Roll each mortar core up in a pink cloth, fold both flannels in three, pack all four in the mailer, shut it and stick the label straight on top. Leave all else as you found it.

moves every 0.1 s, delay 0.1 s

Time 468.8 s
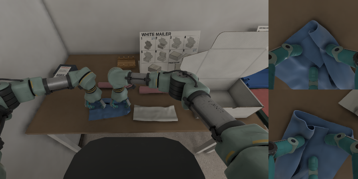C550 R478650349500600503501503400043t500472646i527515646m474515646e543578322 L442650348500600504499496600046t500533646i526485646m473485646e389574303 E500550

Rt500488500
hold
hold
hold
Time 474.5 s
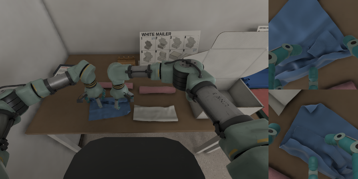C550 R478643347498600500403498476071t500431647i527515646m474515646e544568325 L445644349503600500400503503067t500563647i527485647m473485646e391582302 E500550

Lt500485500i493504500m506503501
L501498499t500477500i494503502
Lt500479500i494503502m506503502
Lt500488500i494503501m506503501
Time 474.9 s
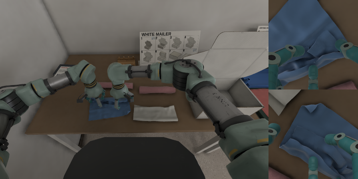C550 R478643347498600500403498476071t500431647i527515646m474515646e544568325 L445643349503600500400503503049t500546647i522487648m478487647e391582302 E500550

Li492505500m506503501
Li491505498m507504499
Li493504498m508505498
hold
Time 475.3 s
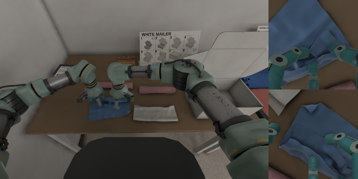C550 R478643347498600500403498476071t500431647i527515646m474515646e544568325 L445643349503600500400503503032t500538647i513492648m485491648e391582302 E500550

hold
hold
Rt500523501i494497501m506497501
hold
Rt500523500i494497501m506497501
